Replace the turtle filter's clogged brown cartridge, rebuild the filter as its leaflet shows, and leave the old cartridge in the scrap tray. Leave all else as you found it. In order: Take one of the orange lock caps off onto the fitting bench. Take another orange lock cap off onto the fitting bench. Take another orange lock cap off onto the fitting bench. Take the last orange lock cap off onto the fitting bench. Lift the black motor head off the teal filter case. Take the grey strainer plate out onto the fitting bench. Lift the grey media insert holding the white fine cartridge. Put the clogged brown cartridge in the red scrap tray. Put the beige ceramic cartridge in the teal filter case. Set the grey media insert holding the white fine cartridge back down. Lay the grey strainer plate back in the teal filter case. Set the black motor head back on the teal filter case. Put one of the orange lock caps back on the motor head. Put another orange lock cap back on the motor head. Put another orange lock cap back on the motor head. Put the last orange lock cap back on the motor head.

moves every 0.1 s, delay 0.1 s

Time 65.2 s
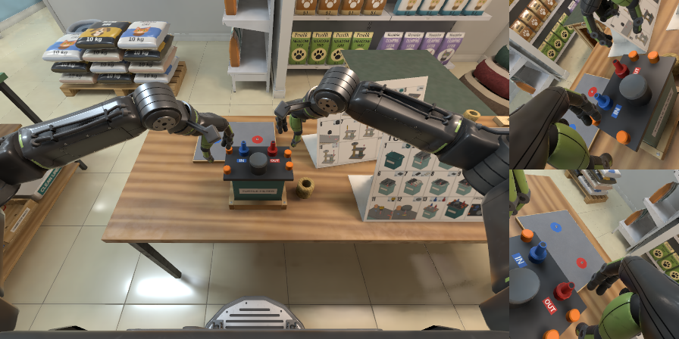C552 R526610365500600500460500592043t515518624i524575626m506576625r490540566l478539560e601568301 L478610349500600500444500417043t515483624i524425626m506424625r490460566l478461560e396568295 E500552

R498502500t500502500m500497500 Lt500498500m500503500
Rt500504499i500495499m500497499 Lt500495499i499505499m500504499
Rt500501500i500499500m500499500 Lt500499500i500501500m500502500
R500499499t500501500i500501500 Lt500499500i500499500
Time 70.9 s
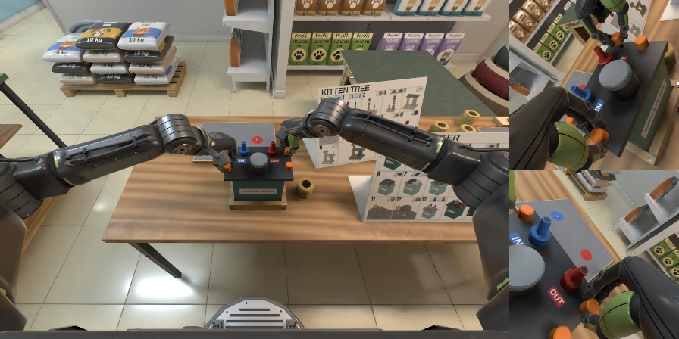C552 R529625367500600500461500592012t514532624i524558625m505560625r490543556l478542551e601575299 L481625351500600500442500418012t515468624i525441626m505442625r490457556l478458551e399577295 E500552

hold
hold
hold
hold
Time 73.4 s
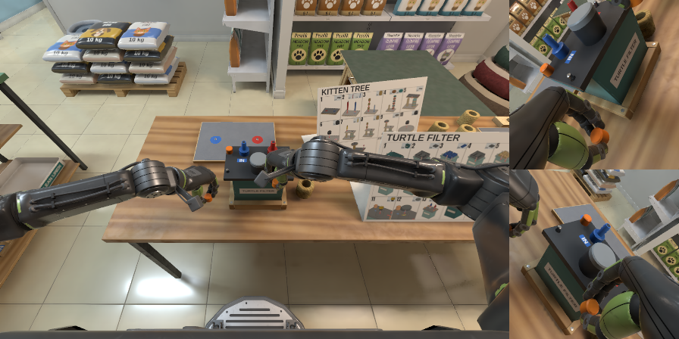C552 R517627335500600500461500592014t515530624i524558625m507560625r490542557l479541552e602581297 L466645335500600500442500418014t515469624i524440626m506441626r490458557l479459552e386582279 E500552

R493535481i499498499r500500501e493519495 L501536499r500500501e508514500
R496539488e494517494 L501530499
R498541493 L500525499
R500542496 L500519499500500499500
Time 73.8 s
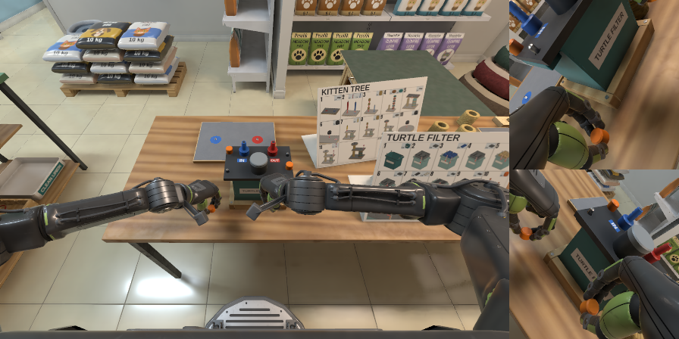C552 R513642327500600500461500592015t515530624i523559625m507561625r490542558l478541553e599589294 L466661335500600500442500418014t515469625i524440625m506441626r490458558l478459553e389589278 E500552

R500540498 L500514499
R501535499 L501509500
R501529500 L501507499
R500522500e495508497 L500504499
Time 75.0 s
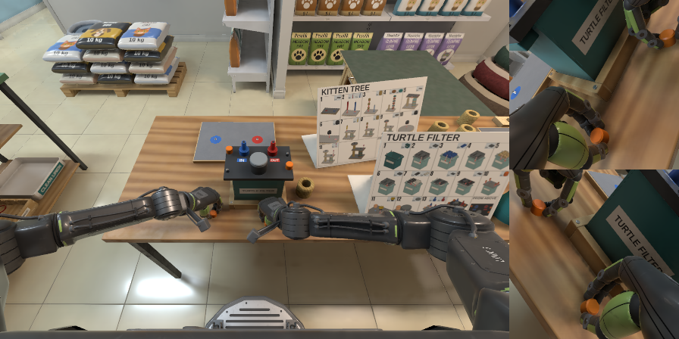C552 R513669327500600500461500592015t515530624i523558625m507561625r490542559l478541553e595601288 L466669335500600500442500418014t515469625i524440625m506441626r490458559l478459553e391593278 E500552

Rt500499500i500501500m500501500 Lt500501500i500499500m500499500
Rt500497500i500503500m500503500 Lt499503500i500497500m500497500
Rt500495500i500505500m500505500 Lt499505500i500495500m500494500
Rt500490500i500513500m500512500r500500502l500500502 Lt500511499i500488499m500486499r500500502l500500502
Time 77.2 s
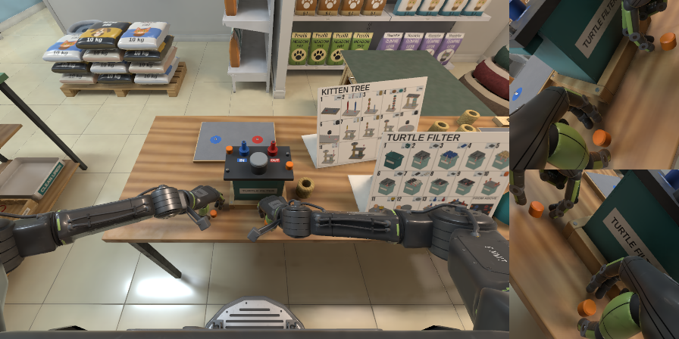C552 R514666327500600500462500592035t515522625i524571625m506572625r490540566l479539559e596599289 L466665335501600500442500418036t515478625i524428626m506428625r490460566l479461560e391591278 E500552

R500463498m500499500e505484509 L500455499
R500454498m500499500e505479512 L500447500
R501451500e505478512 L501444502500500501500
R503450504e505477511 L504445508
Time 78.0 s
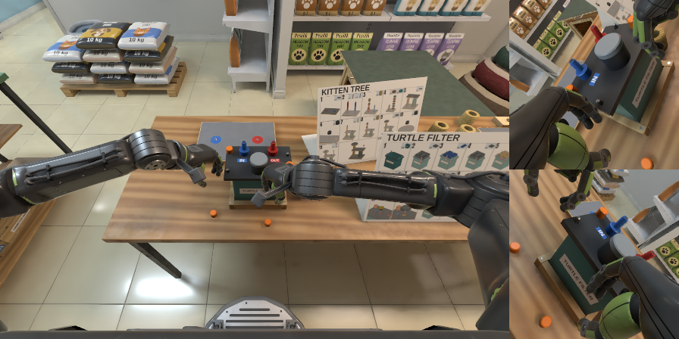C552 R518629334501600500457500590035t515522625i524571625m506572625r490540566l479539559e603580296 L471625347500600500443500418036t515478625i524428626m506428625r490460566l479461560e391574288 E500552

R522474536500491500500 L520473545
R521479536500491500500 L520478545
R519482534500492501500 L518484542
R515486526500495501500 L513496530
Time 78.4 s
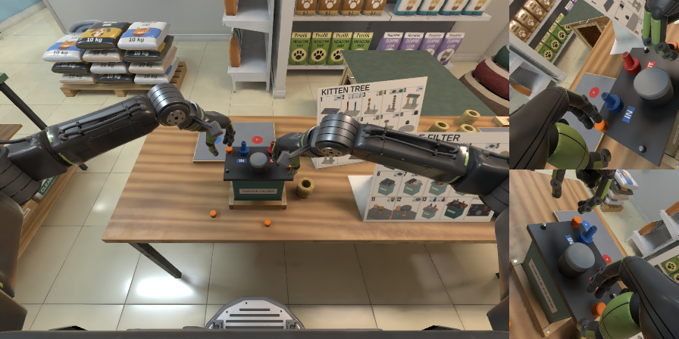C552 R525620348501600500447501585035t515522625i524571625m506572625r490540566l479539559e607573295 L478616364500600499442500418036t515478625i524428626m506428625r490460566l479461560e400571298 E500552

R510491516500497500500 L507505517
R504495507501498500500 L502507506
R501497501
hold
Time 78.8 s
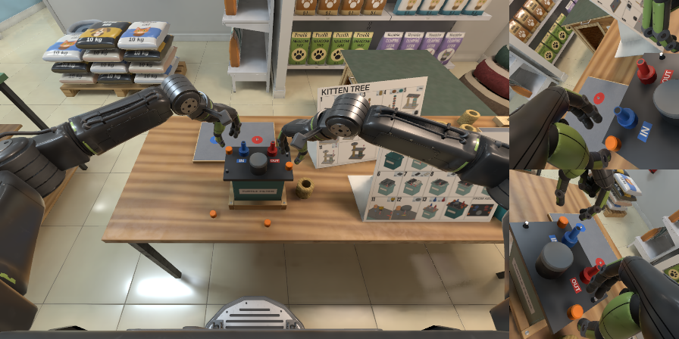C552 R529617354500600500443500582035t515522625i524571625m506572625r490540566l479539559e608570295 L481617371500600500442500418036t515478625i524428626m506428625r490460566l479461560e407572302 E500552

hold
hold
hold
R499500499
hold
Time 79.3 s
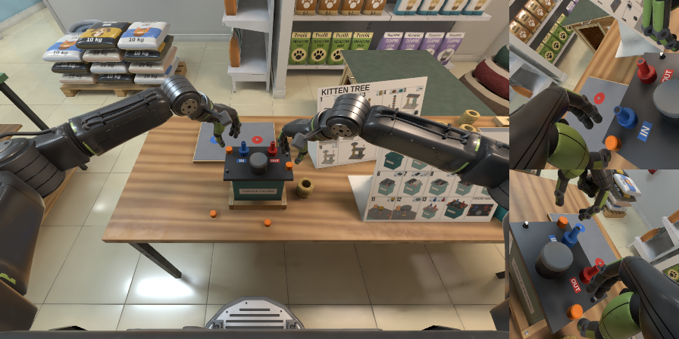C552 R529617354500600500443500582035t515522625i524571625m506572625r490540566l479539559e608570295 L481617371500600500443500418036t515478625i524428626m506428625r490460566l479461560e407572302 E500552

L499499498
hold
hold
hold
R500507499 L500507500e502501501
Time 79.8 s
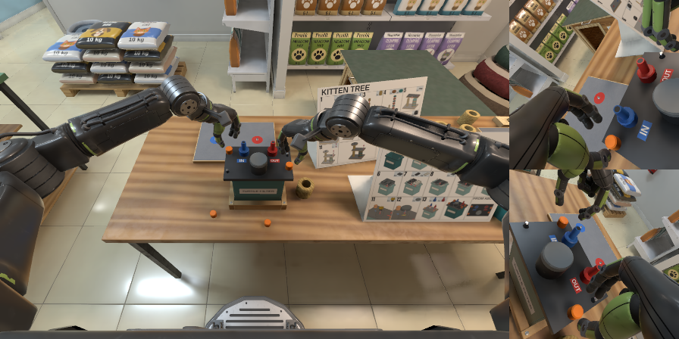C552 R529617354500600500443500582035t515522625i524571625m506572625r490540566l479539559e608570295 L480618371500600500443500418036t515478625i524428626m506428625r490460566l479461560e407572302 E500552

R500515499 L499515500e502504500
R499520498 L500520499
R499519499 L500519499
R500516498 L500516498
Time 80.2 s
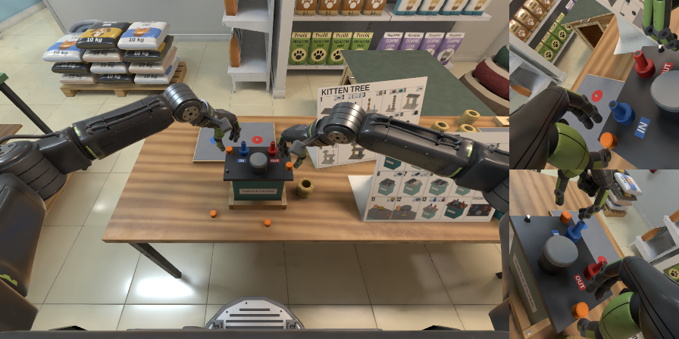C552 R529624354500600500443500582035t515522625i524571625m506572625r490540566l479539559e608574294 L480624371500600500443500418036t515478625i524428626m506428625r490460566l479461560e408575302 E500552

R500512499 L499511498
L500505498
R500501499 L500501499
hold
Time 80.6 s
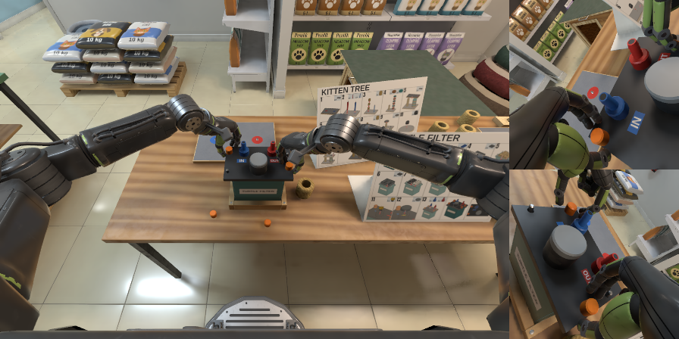C552 R529629354500600500443500582035t515522625i524571625m506572625r490540566l479539559e607575294 L480629371500600500443500418036t515478625i524428626m506428625r490460566l479461560e408576301 E500552

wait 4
R499498498
hold
hold
hold
Rt500506500i500495500m500495500 Lt500494500i500506500m500505500
hold
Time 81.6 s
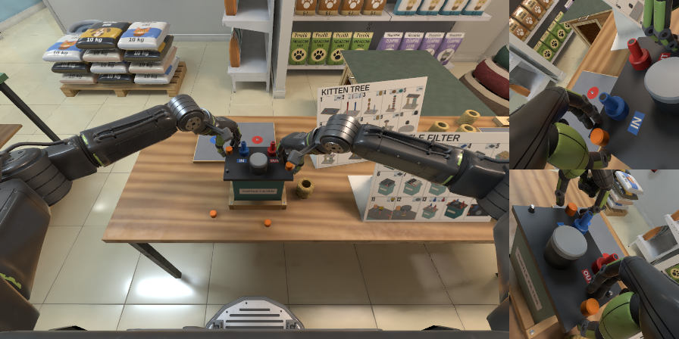C552 R529629354500600500443500582034t515522625i524571625m506571625r490540566l479539559e607575294 L480629371500600500443500418035t515478625i524428626m506428625r490460566l479461560e408576301 E500552

Rt500506500i500495500m500495500 Lt500494500i500506500m500505500
Rt500506500i500495500m500495500 Lt500495500i500506500m500506500
R500499499t500505500i500495500m500495500 Lt500495500i500506500m500505500
Rt500505500i500495500m500495500 Lt500498500i500506500m500506500
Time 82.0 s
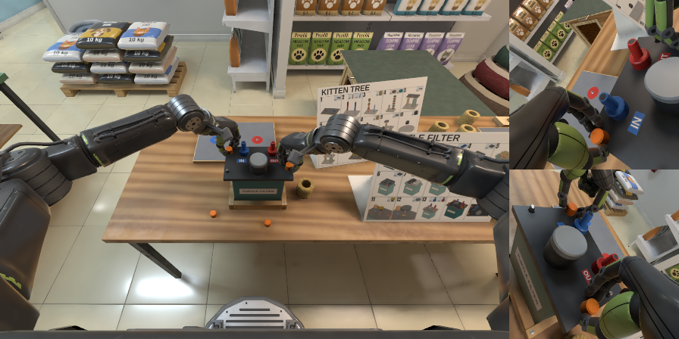C552 R529629354500600500443500582020t515529625i524565626m506565625r490540566l479539559e607575294 L480629371500600500443500418021t515471625i524436626m506435626r490460566l479461560e408576301 E500552

Rt500500499i500494500m500495500 Lt500500499i500506500m500506500
Ri500494500m500499500 Li500506500m500506500
Ri500494499 Lt500496499i499502499m500501499
Rt500508499i499498499m500497499 Lt501487497i498505498m500503498r500500499l500500499
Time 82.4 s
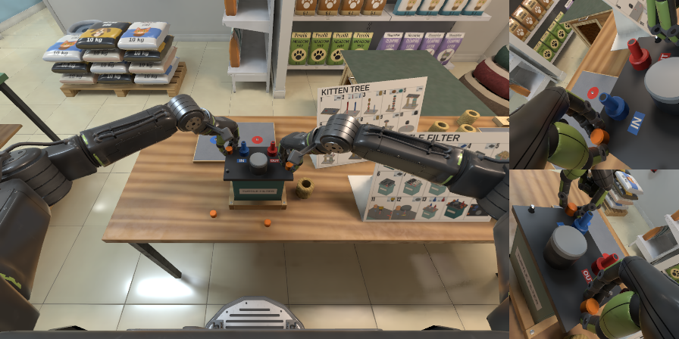C552 R529629354500600500443500582016t515529625i524559626m506562626r490540566l479539559e607575294 L480629371500600500443500418017t515472624i525441626m506440626r490460566l479461560e408576302 E500552

Rt501517496i499495498m500493497r500501498l500500498 Lt502478494i498508496m500506496r500500497l501500497
Rr500500497 Lt502474491i498512495m499510495
Rt501517495i499493498m500492497l501500497 Lt502476491r500500497
Ri498493497m499491496r500500497 Lt502477492r500500497l501500497
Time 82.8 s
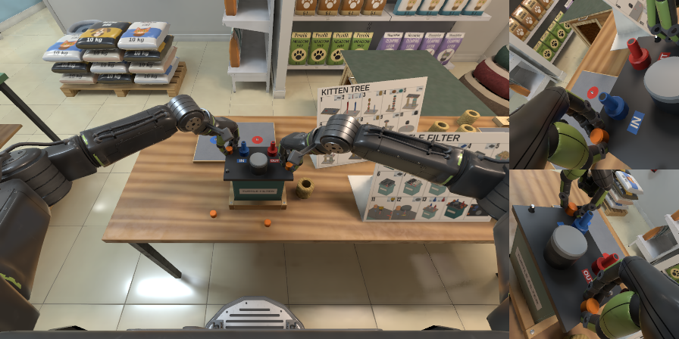C552 R529629354500600500443500582013t515532625i524559626m506561626r490540564l479539558e607575294 L480629371500600500443500418013t516469624i524441625m506441625r490460563l479461557e408576302 E500552

Rt501517494i498492497r500500497l501501498
Rt501518494l500500498 Lr500500497
Rr500500497l500500498 Lt501477492r500500497l500500498
R500497500t502519494m500491496l500500498 L500497499
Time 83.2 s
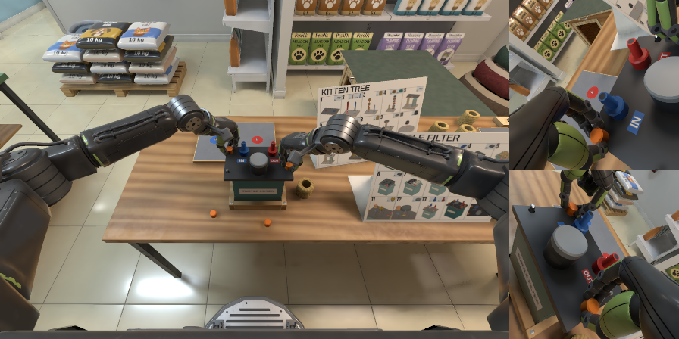C552 R529629354500600500443500582013t515532624i524558625m506561625r490540561l479540555e607575294 L480629371500600500443500418012t516468624i524441625m505442624r491460560l480461554e408576302 E500552

R500495500r500501497l500501498 L500495499
R500493499i498492497m500490496l500501498 L500493500i497513495r499499498l500499499
R500491499500500500500t502522492i498490496m500489495l500501498 L501492500
R500490499t502523492i498489496r499501499 L501490499
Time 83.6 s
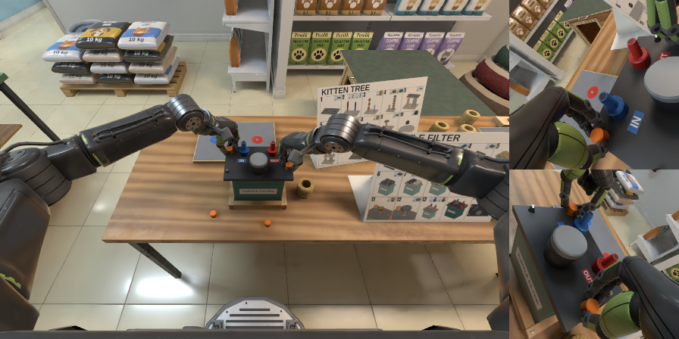C552 R529628353500600500443500582013t515532625i524559625m506561625r490541558l479541553e608575293 L480629370500600500443500418012t516468624i524440626m505442625r491460558l479461553e408576301 E500552

R500491498t502523491r499501499l500501499 L500488498r500498499l500499499
R500495498 L499494498
Rr500501499
L500500500
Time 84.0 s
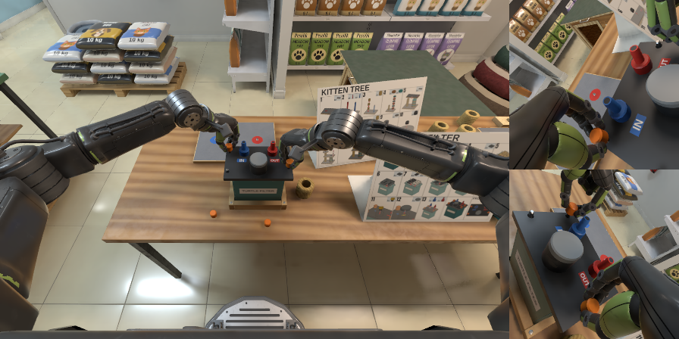C552 R529625354500600500443500582012t516533624i524559625m507561625r490542557l478542551e608574294 L480625371500600500443500418012t514468624i524441625m505441625r490458556l478459551e408575302 E500552

hold
hold
hold
hold
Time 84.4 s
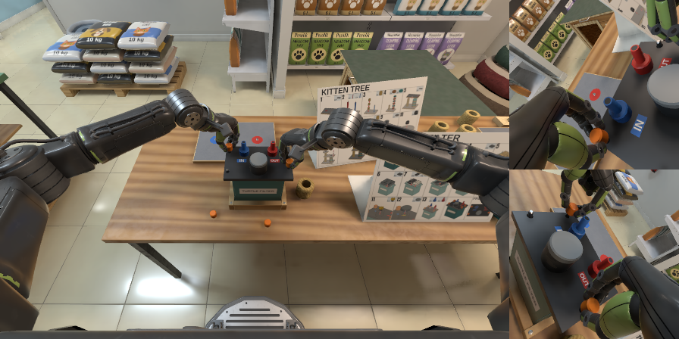C552 R529625354500600500443500582012t516533624i524559625m507561625r490542556l478542551e608574294 L480625371500600500443500418012t514468624i524441625m505441625r490458556l478459551e408575302 E500552

Rt501521492m499488494 L499499498
hold
hold
Lt504478492m501509496r499499499l500499499
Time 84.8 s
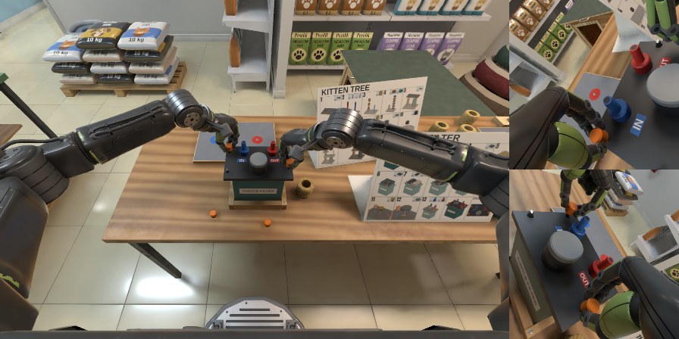C552 R529625354500600500443500582012t516533624i524558625m506561625r490542556l478542551e608574294 L480625371500600500443500418012t514468624i524441625m505441625r490458556l478459551e408575302 E500552

hold
Rt501519494i498491497m500490496 L500498498t504480493i497512496m500507497
R499494497t500515495i498493497m500492496 L499494497t504484495i498510497m500506498
R499490495t500513496i499494498m500493497 L497489496t503487496i498508497m500504498
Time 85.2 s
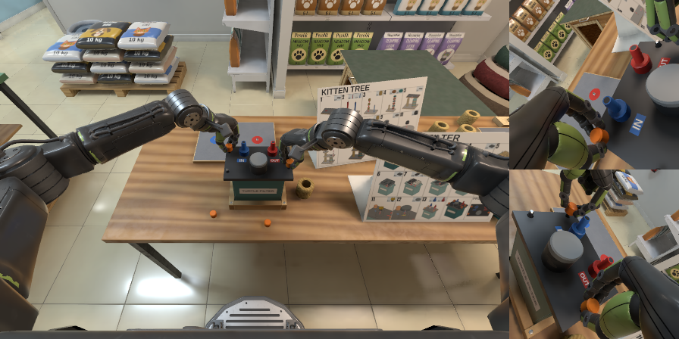C552 R529625353500600500443500582013t516532624i524559625m506561625r490542556l478542551e608574294 L480625370500600500443500418012t514468624i524440626m506441625r489457555l478458550e407575301 E500552

R500490490t499511497i499495498m499494498 L493489491t503489497i498508497
R500494483t500509498i499496499e505495497 L490492486t502491498i498507498m500503499
R499499476t500508498m500495498 L485496480t502492498m500503499
R498504471i500497499r500501500 L481500476t502492498i498507498m500502499
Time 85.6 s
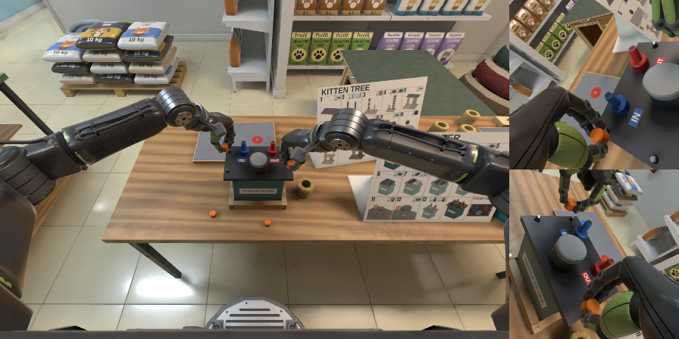C552 R528622347500600500443500582014t515531625i523559625m506561626r490542556l478542551e610572292 L476622365500600500443500418013t515469625i524440626m506441625r489457555l478458550e401574298 E500552

R498510467t500508498i500497499 L478504471t502493498m500502499r500500501l501500501
R498515466t500507498r500500501l500500501 L476507468i499506498l501501501e473498476
R499520468 L474508467r500500502e473497474
R499524473l501499501 L474509466m500501500l500501501e474498471
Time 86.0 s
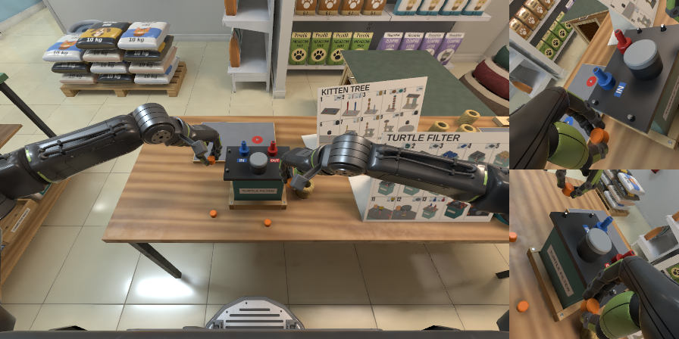C552 R528627335500600500443500582014t515531625i524559625m507561625r490543557l478542551e613575289 L467624354500600501443500418014t515469624i524440626m506441625r490457556l478458551e393574291 E500552

R499530479i499498499r500500501 L475512467t501493498e477499471
R499534484l501499501 L477514471
R500539489m499496498 L481519475r500501501l501500501
R500541495t501507498 L485522479
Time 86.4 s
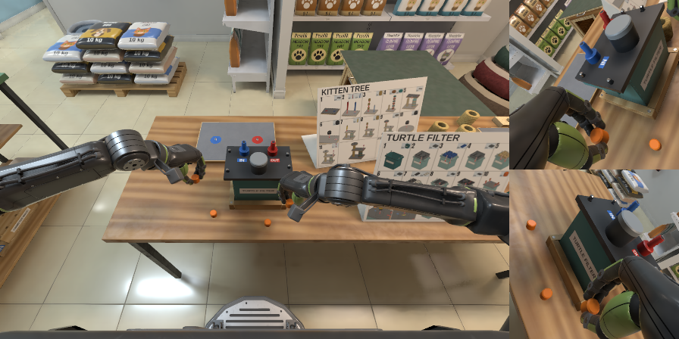C552 R528643327500600500443500582014t515531624i524559625m506561625r490543558l479541553e614584284 L456631340500600500443500418014t515469624i524440626m506440625r490458558l478459552e381573276 E500552

R500542498 L489527484t502494499
R500539498t501506499r500499501e493516497 L492531488
R501533499 L495536493500499500500
R501527499 L498539496
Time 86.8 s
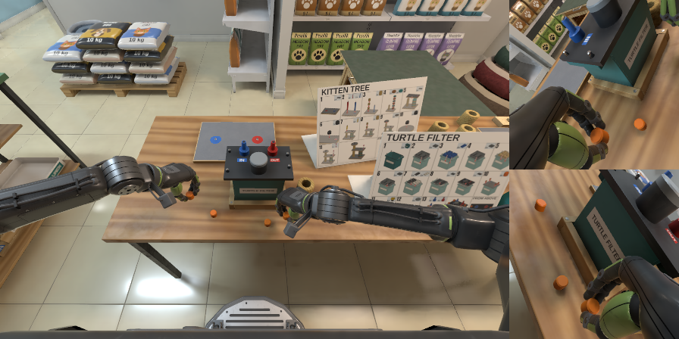C552 R528659327500600500443501582014t515531624i524559625m506561625r490542558l479541553e611590282 L452642335500600500443500418014t515469625i524440626m506440625r490458558l479459553e379575271 E500552

R500520499 L500539498
R500515499 L500537499
R500511499 L500532499
R501508500 L501526499e507510504
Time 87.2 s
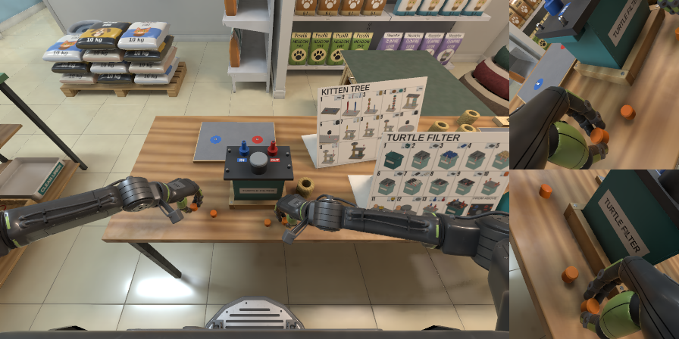C552 R528667327500600500443501582014t515531625i524559625m506561625r490542559l479541553e609594281 L452659335500600500443500418014t515469625i524440626m506440625r490458559l479459553e382582271 E500552

R501504500 L501519499
L501513499
L500510499
L500508499
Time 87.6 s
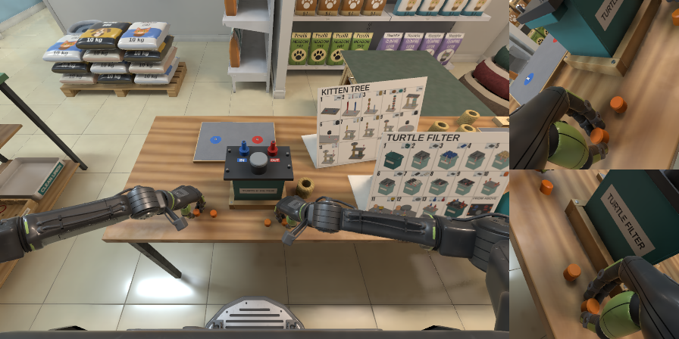C552 R528669327500600500443500582014t515531625i523559625m506561625r490542559l479541553e609595281 L452668335500600500443500418014t515469625i524440626m506440625r490458559l479459553e384586272 E500552

Rt499507498
L501501499
hold
hold
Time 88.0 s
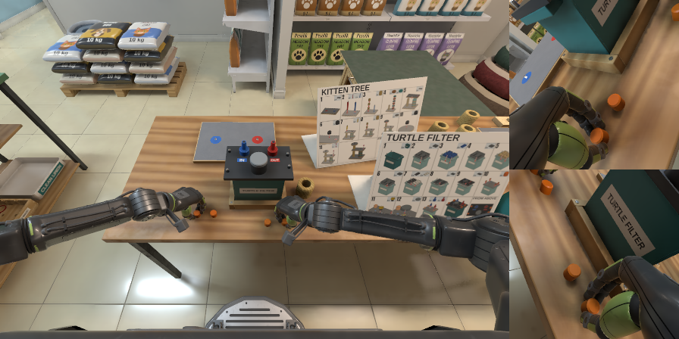C552 R528669327500600500443500582014t515531625i523559625m506561625r490542559l479541553e609595281 L452669335500600500443500418014t515469625i524441626m506441625r490458559l479459553e385588272 E500552

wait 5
Rt500503499i500499500m500498500 L500498499t501497499i499503499
R500498500t501500500i500499500m500499500 L500497499t500501500i500501500m500501500
Rt500498500i500502500m500502500 L500497500t500502500i500498500m500498500
Rt500496500i500504500m500504500 Lt500504500i500496500m500495500
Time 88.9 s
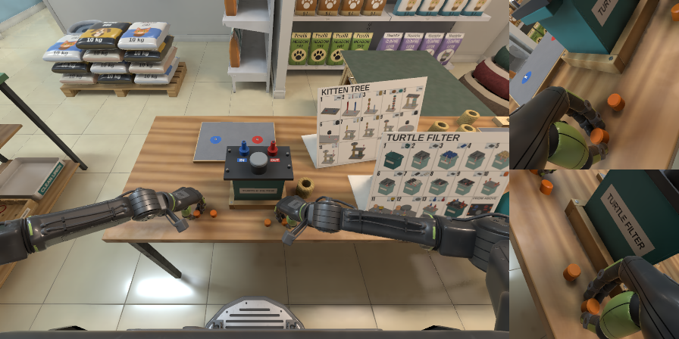C552 R528669327500600500443500582016t515530625i524560625m506562625r490542559l479541553e609595281 L452669335500600500443500418015t515471625i525440626m506441625r490458559l479459553e385587272 E500552

Rt500491500i500512500m500511500r500500502l500500502 Lt500509500i500487500m500488500r500500502l500500502
Rm500509500r500498503l500499502 Li499488500m500489500r500500503l501502503
Rt500495500r500498503 Lt500504500i499492500r500500504l501502503
Rr500498503l500500502 Li499498499l501502503
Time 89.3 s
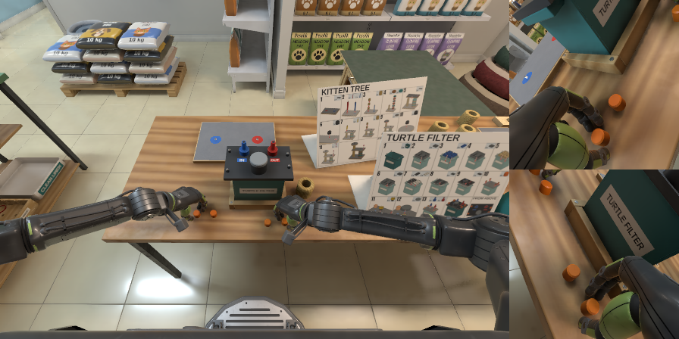C552 R528669327500600500443500582034t515522625i524570625m506571625r490540561l479540555e609595281 L452669335500600500443500418035t515479625i524428626m506429625r490458561l479460555e385587272 E500552

Rr500500502l500500502 Lr500500502l500500502
R501499499r500500502 Li500501500r500500502l500500502
Rr500500502l500500502
Rm501500500r500500502 Lr500500502l500500502
R500499499l500500502 Lr500501501
Rr500501501l501499502 Lr500501501
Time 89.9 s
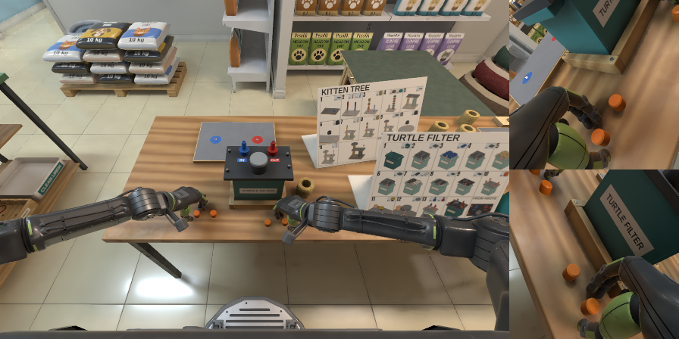C552 R528669327500600500443500582036t515521625i524572625m507572625r490540566l478540559e609595281 L452669335500600500443500418035t515478625i524428626m506428625r490459565l478461559e385587272 E500552

Lr500501501
hold
L501499499
L502499500
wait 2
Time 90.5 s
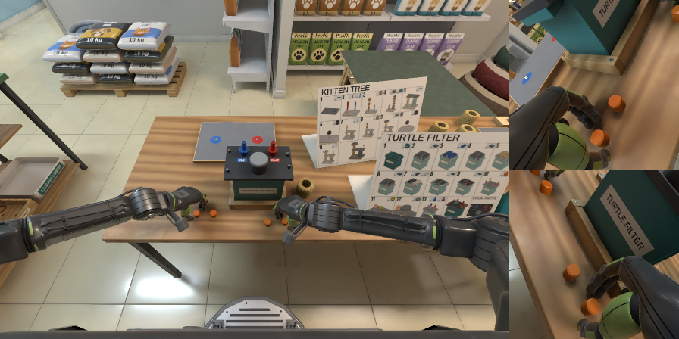C552 R528669327500600500443500582036t515521625i524572625m507572625r490540566l479539560e609595281 L452669335500600500443500418035t515478625i524428626m506428625r490460566l478461560e385588272 E500552

hold
R500492499 L500491499t500511500i500489500m500489500
R500484499 L500482499t500515500i500484500m500485500
R501472499 L500468499
R501462499 L500457499
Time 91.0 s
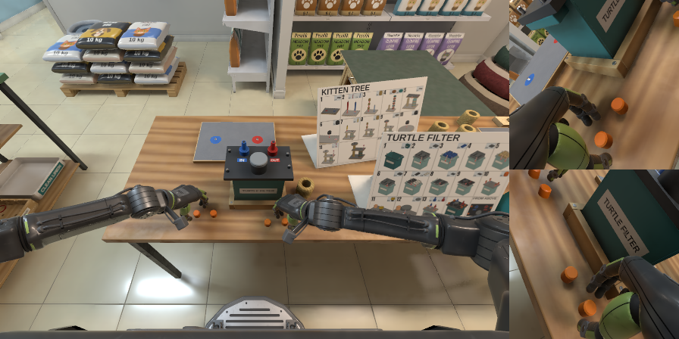C552 R528665327500600500443500582036t515521625i524572625m507572625r490540566l479539560e610593281 L452664335500600500443500418058t515489625i524416626m506416625r490460566l478461560e383584271 E500552

R504455501e510476507 L500448499
R507453503500499500500 L500445499
R513456507500496500500 L501445499
R520462511500491500500 L504446501
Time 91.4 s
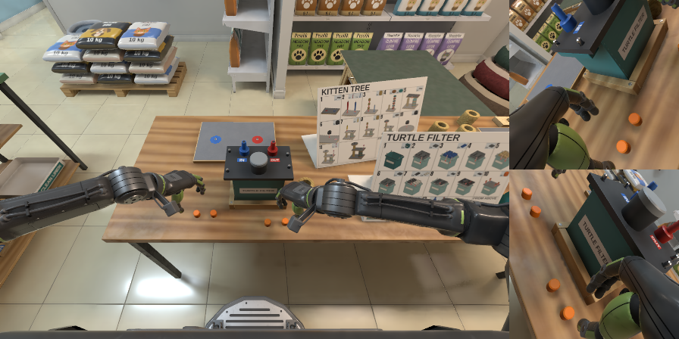C552 R529648328500600500443500582036t515521625i524572625m507572625r490540566l479539560e614585283 L452645335500600500443500418066t515493625i524413626m506413625r490460566l478461560e379577271 E500552

R526469515499487499500 L513450504499498500500e503485513
R531474518499484500500 L523455508500494501500e510489524
R535477520500483500500 L534466512500489500500
R538478522500483500500 L541477515500484500500
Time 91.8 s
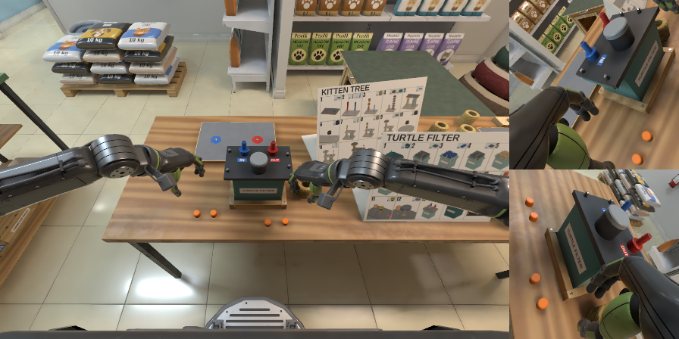C552 R539634334501600500429501571036t515521625i524572625m507572625r490540566l479539560e621571281 L457624337500600500447500415066t515494625i524413626m506413625r490460566l478461560e380570276 E500552

R538478523500483500500 L547485516500482500500
R537478522500483501500 L550489517501482500500
R535480520500483501500 L552491518501482500500
R532481518500485500500 L551491518500483500500e560503540
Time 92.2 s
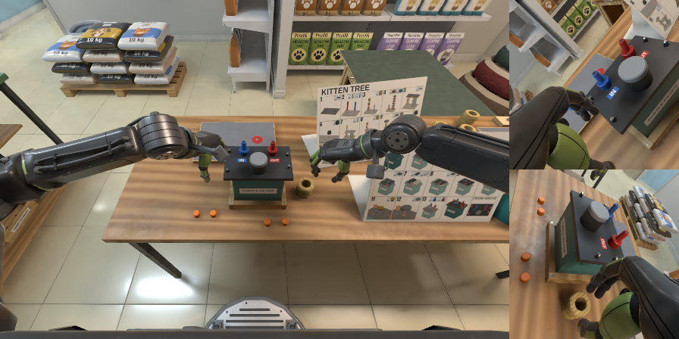C552 R555625344501600500414500552036t515521625i524572625m507572625r490540566l479539560e624564277 L476617344500600500469500405066t515494625i524413626m506413625r490460566l478461560e396574294 E500552

R523485513500488500500 L549491517500484500500e560500533
R514489508500492500500 L544492515501485500500e557497526
R506494503500496500500 L534494510501488500500
R501497500 L522495507501492500500
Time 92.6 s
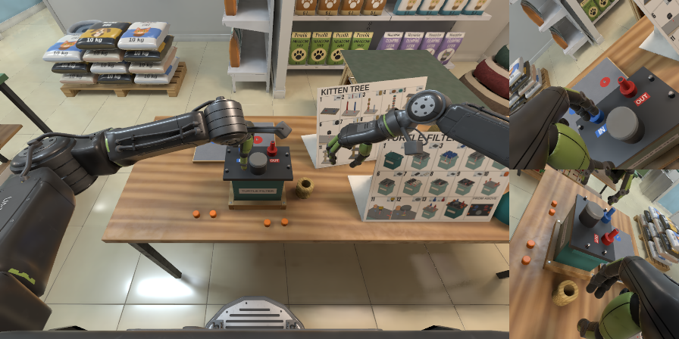C552 R566619350500600500407500536036t515521625i524572625m507572625r490540566l479539560e623563278 L497613352500600499493499400066t515494625i524413626m506413625r490460566l478461560e421575308 E500552

L510497503500496500500
hold
R498499499
hold
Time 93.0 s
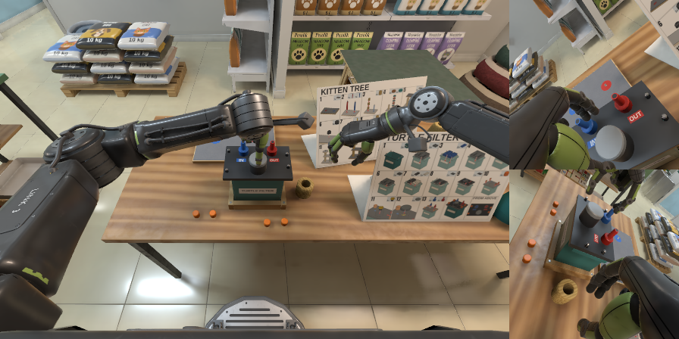C552 R566619350500600500406500535036t515521625i524572625m507572625r490540566l479539560e623563278 L504612354499600500501500400066t515494625i524413626m506413625r490460566l478461560e429574311 E500552

hold
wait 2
L498499499
hold
hold
